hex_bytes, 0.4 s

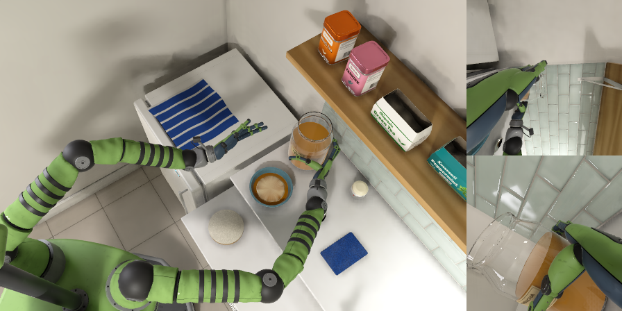R 274 1439 768, -46 0 89, 89 0 46, 118, tips 15 -51 123, 23 135 126, 6 136 126. L 53 1282 682, 86 -38 -33, -46 -32 -83, 31, tips 63 -122 85, 27 -162 112, 4 -174 119. Camera 1668, -1 89 45, 100 2 0

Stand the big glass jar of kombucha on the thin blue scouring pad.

7FC6FA8D388281780F0008008008007F77EA80D8017EF7FC7E2786865800800800BC9800800800800800800800800800
